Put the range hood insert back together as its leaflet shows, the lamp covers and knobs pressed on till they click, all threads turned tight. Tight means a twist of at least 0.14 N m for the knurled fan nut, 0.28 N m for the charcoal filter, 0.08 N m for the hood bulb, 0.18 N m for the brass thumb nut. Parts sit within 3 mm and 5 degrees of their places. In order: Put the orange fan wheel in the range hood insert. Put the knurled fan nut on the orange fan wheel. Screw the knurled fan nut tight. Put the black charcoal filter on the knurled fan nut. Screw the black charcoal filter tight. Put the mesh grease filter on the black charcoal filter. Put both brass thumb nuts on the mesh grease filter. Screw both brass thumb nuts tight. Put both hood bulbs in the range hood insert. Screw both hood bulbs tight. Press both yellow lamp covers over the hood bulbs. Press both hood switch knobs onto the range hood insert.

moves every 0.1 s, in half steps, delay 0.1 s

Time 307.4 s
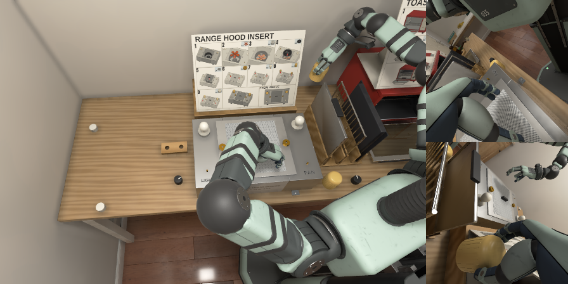C562 R608681429485597518432503427049t513508605i520570606m505570605r492535547e657630372 L547696332491600499401491493070t513502604i520420605m505419605r491466555e507611274

R500476498
R500492498
hold
hold
R503480495498514500500 L530502497500502500500
R505460491494530501500 L562506498500504498500
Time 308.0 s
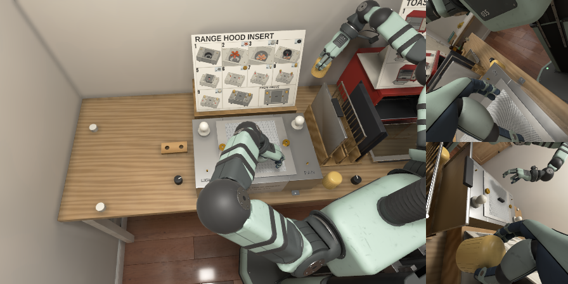C562 R608678429485597517432503427049t513508605i520570606m505570605r492535547e657629371 L547696332491600499401491493070t513502604i520420605m505419605r491466555e507611275

R509442482492550499500 L597510499500508498500
R516438473490568498500 L619512500499510496500
R522440462491580497500 L634512501499512496500
R529450453493584497500 L638514501501512494500
R534460446495586497500e594488451 L638516501501514494500
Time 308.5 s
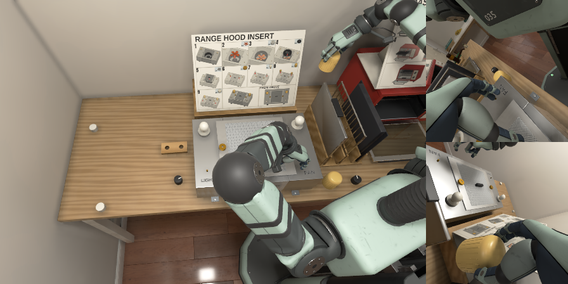C562 R612663423496599516403500476049t513508605i520570606m505570605r492535547e675619359 L576699332493600499400493502070t513502604i520420605m505419605r491466555e519609293

R533472442497586496500 L634520501501514494500
R535480440501586496500 L634528501501514494500
R535486438503584495500e552502459 L628536502501512494500
R533496440505578495500e534502470 L611550501501512494500
R530506447507568495500 L593562500501510496500
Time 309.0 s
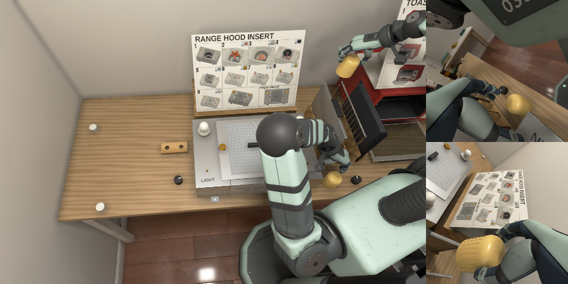C562 R622658408510598515414502551049t513508605i520570606m505570605r492535547e692619348 L611707332498600500401498514070t513502604i520420605m505419605r491466555e542615315

R520518462508552497500 L559562499501506496500
R508524476504534499500 L528554498501504496500
R500518490502518498500 L508532499
R497506494500506498500
hold
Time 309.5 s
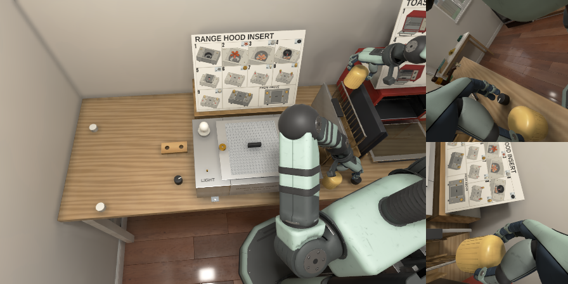C562 R626662402518597514437500577049t513508605i520570606m505570605r492535547e692618345 L622719333500600500402500519070t513502604i520420605m505419605r491466555e550623323

hold
hold
R500498498
hold
L495498497
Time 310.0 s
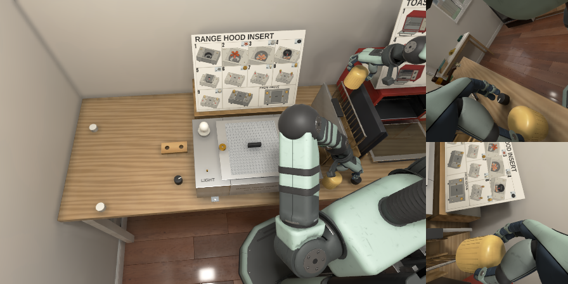C562 R627662401517597514436501577049t513508605i520570606m505570605r492535547e693618345 L622719333500600500402500519070t513502604i520420605m505419605r491466555e550623323

hold
hold
hold
L496514503
L495530507500500502500
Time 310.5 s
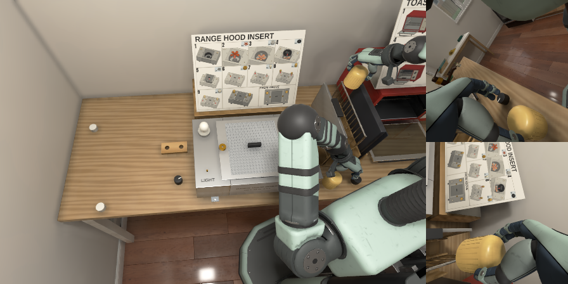C562 R626662401518597514436501577049t513508605i520570606m505570605r492535547e693618345 L622719333500600500402500519070t513502604i520420605m505419605r491466555e550623323

L495536505
L496534503
L498532498
L497530496t500498500i500501500m500501500
L497530496t500495500i500504500m500505500e497530517
